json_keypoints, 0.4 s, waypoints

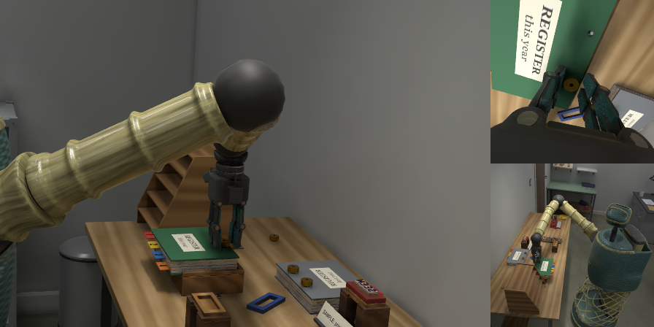R 652 -105 904, 0 0 -100, 98 -18 0, 34. Base. Camera -251 -1543 1467, 53 81 -22, 84 -53 7
{"arm": {"points": [652.7, -105.3, 1023.7, 625.4, -100.4, 903.8, 678.9, -110.4, 903.6]}, "base": [0.0, 0.0, 0.000]}

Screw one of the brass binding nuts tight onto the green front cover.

{"arm": {"points": [652.8, -104.8, 1023.8, 642.1, -103.0, 903.8, 662.3, -106.8, 903.7]}, "base": [0.1, 0.0, 0.000]}
